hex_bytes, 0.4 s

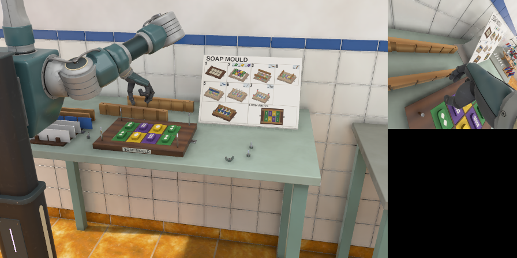R -231 561 1519, -1 100 -1, 89 2 46, 44, tips 15 17 124, 23 76 125, 7 77 125, -10 40 65, -21 39 59. Base. Camera 669, 0 42 91, 100 1 0

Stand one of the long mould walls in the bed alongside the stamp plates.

B95C237F38077F32688AB800800800800800800800800800800800800800800800800800800
